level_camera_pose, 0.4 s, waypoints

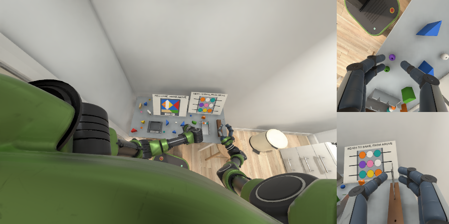R 448 857 292, 7 -2 100, 100 2 -7, 22, tips 0 -20 145, 12 19 146, -12 19 147. L 143 912 241, 0 100 1, -44 -1 90, 33, tips 0 26 146, 12 -25 147, -12 -24 147. Base. Camera 957, 0 90 44, 100 0 0
R612714323507498600600502493022t500500500i500500500m500500500 L536728310500600501456499590033t500500500i500500500m500500500 B500500500

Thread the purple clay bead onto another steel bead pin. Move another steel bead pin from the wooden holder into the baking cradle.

R612714323507498600600502493021t500502500i500498500m500497499 L536729310500600500456500590030t500497500i500503500m500503500
